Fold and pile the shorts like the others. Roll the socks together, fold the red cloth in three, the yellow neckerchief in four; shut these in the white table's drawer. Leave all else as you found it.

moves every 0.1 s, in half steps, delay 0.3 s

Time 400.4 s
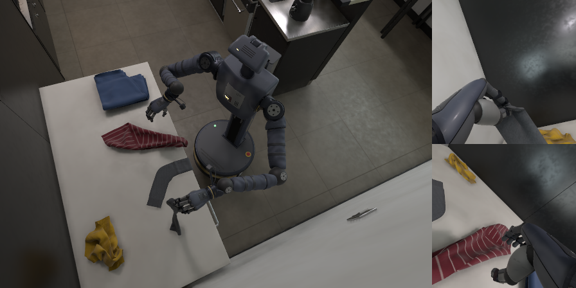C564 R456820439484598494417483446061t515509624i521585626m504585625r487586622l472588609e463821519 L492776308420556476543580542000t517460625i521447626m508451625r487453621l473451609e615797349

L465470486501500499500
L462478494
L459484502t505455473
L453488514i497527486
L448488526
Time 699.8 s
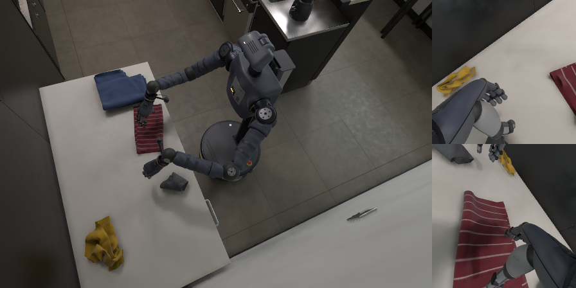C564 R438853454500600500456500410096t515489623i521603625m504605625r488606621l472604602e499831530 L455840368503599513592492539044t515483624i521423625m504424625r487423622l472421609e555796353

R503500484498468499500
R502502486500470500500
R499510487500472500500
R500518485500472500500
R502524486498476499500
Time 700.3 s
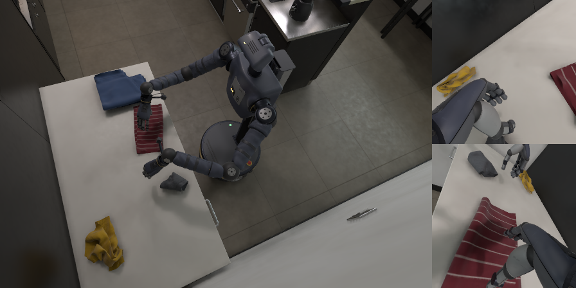C564 R439853449500600500489500401096t515489623i521603625m504605625r488606621l472604602e493826524 L455840368503599513592492539044t515483624i521423625m504424625r487423622l472421609e555796353

R503524488498480499500
R501518492500484500500
R500512494499488502500
R501508498
R500506500
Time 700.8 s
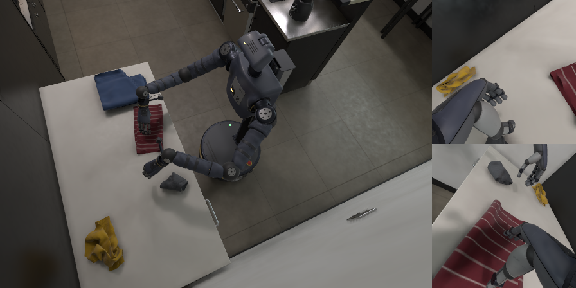C564 R439858445500600499509499400096t515489623i521603625m504605625r488606621l472604602e492824520 L455840368503599513592492539044t515483624i521423625m504424625r487423622l472421609e555796353

R499504502
R500506500
R500508500
R500510500
R500510500
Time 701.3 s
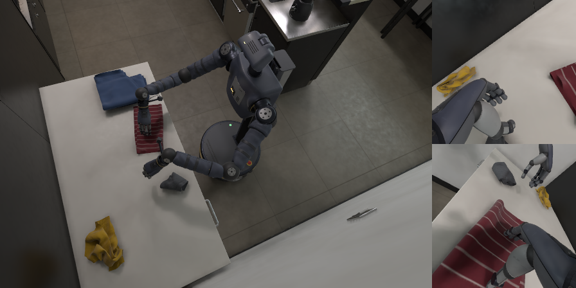C564 R439860445500600499513499401096t515489623i521603625m504605625r488606621l472604602e492823519 L455840368503599513592492539044t515483624i521423625m504424625r487423622l472421609e555796353

R500508500
R500506500
hold
R502504501
hold
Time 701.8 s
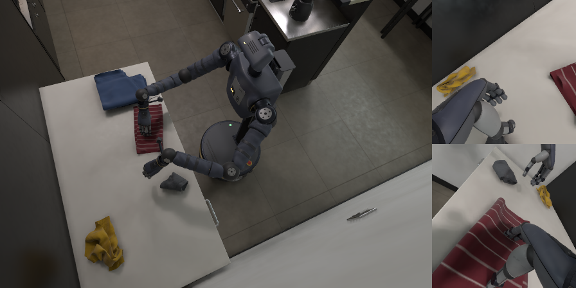C564 R439862445500600499512499401096t515488623i521603625m504605625r488606621l472604602e492824519 L455840368503599513592492539044t515483624i521423625m504424625r487423622l472421609e555796353

Rm500501500
Rt501501500
hold
R500504500501502498500m501500500
R502502501501506498500
R501502503502512501500t501501500
R501502503502516501500t501500499
R502502505500518500500t501498499
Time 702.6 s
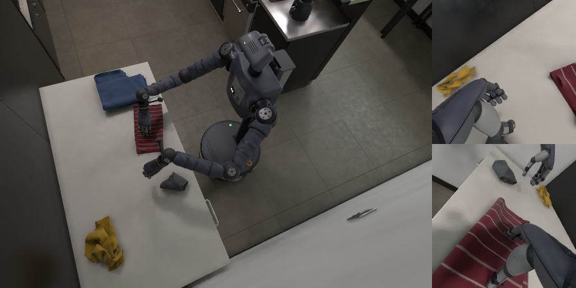C564 R439862445500600499511499401096t515489623i520603625m504605625r488606621l472604602e492824519 L455840368503599513592492539044t515483624i521423625m504424625r487423622l472421609e555796353

R502504505501522498500t500498500
R502502505501524498500t499500501
R502502505500524500500i501502499m499499501
R502502505500524500500t500501501
R502502505502524501500m498498501
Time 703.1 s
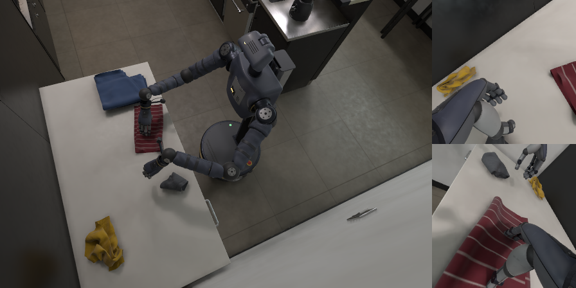C564 R439862446500600499495499400096t515487622i520603625m505607625r488606621l472604602e495827521 L455840368503599513592492539044t515483624i521423625m504424625r487423622l472421609e555796353

R501504507502522501500t501501500
R501504507501522498500t502501500i500505498
R501504507501524498500t502501500
R501504507500524500500i500506498m499498500
R501504509500524500500i500504499
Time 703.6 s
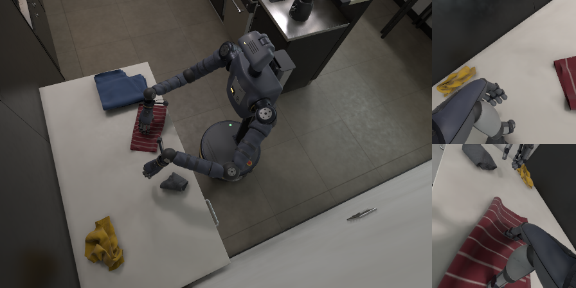C564 R440862447499600499475499403096t514488623i521601626m504606626r488606621l472604602e498831525 L455840368503599513592492539044t515483624i521423625m504424625r487423622l472421609e555796353

R501504509501524498500
R501504509501524498500
R502504510503524499500m500498500
R502504510502520501500i500499500
R501504509500516500500
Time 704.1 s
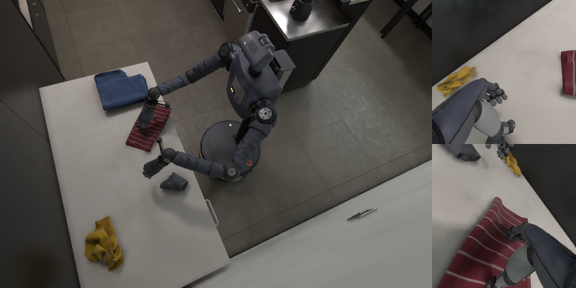C564 R440862449499600499455499411096t515489623i521605624m503606625r488606621l472604602e502834527 L455840368503599513592492539044t515483624i521423625m504424625r487423622l472421609e555796353

R499504508500514500500m501499500
R500504504501510498500
hold
Rt501500500m500499501
hold
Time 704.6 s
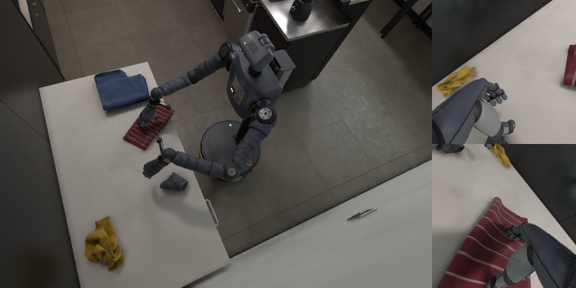C564 R440862451499600499441498419096t515489623i521604624m504605625r488606621l472604602e504836528 L455840368503599513592492539044t515483624i521423625m504424625r487423622l472421609e555796353

hold
hold
Rm499499500
Rt501503500
Rt501504500
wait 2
R498504504500504500500t500502501
R500504506500508500500
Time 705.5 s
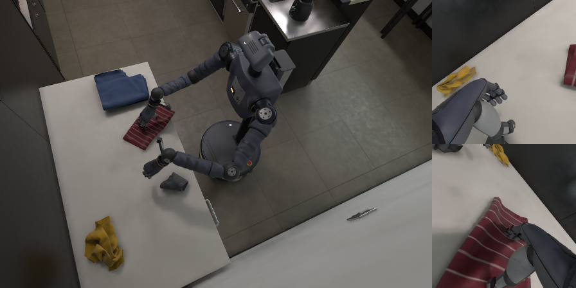C564 R440862451499600499440499420096t516491623i521604624m504606625r488606621l472604602e505836528 L455840368503599513592492539044t515483624i521423625m504424625r487423622l472421609e555796353

R501504509501512498500
R500504511501514498500t500501500
R499504513500518500500m500498501
R499504517502524501500t500499500
R501504518502526501500
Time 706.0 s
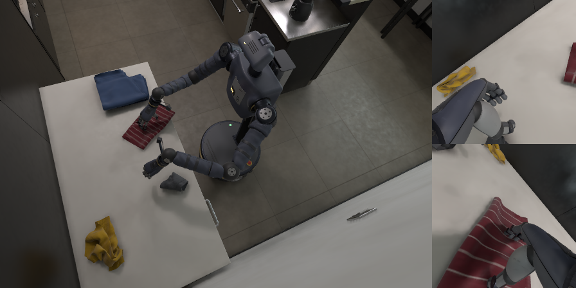C564 R440862452499600499434499424096t516494624i521604624m504606625r488606621l472604602e506837528 L455840368503599513592492539044t515483624i521423625m504424625r487423622l472421609e555796353

R501504518501524498500
R499504519501524498500
R499506519500524500500
R500504520500526500500
R500504522501526498500m499499500
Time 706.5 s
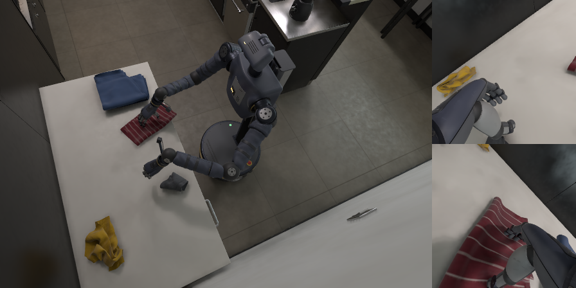C564 R440862456499600499421499438096t516493624i521604624m504605626r488606621l472604602e509839528 L455840368503599513592492539044t515483624i521423625m504424625r487423622l472421609e555796353

R498506521501524498500
R498506521501524498500
R499504519501522498500
R499504517500518500500
R499506513502514501500
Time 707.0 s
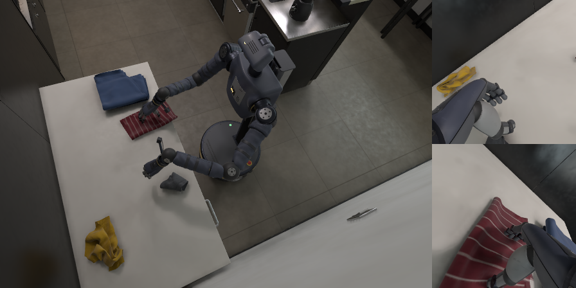C564 R440862461499600499410499457096t516493624i521604624m504605625r488606621l472604602e512841528 L455840368503599513592492539044t515483624i521423625m504424625r487423622l472421609e555796353

R500504511503510499500
R500504506501506498500
hold
hold
Rt499501500
